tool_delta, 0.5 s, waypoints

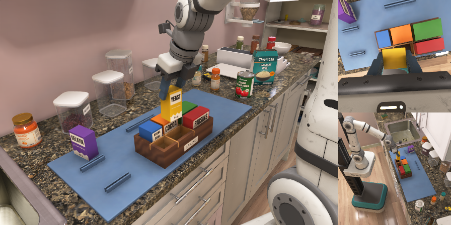R -3 281 626, -24 93 27, 75 1 66, 45. Camera 503, -1 48 88, 100 2 0

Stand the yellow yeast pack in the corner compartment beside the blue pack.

R485467527504503487498
